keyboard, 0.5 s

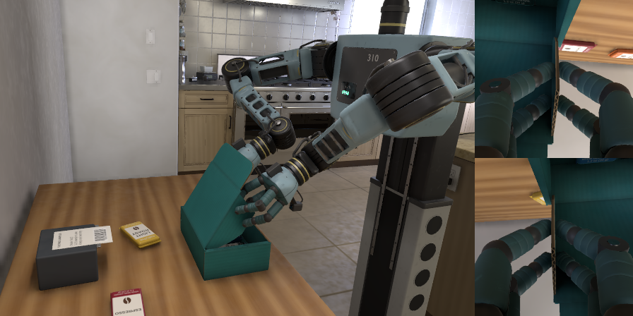R -43 344 920, -79 56 -26, 28 -4 -96, 0, tips 19 -7 131, 19 7 130, -19 8 131, -19 -7 130. L 29 344 729, -76 56 -33, 43 5 -90, 0, tips 19 9 130, 19 -5 130, -19 -9 129, -19 7 128. Base. Camera 484, 2 29 96, 100 -5 0

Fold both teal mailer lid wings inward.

R> d13 f23 w5 k5 j13 L> d12 f23 w4 k5 j13 middle 0 4 -3
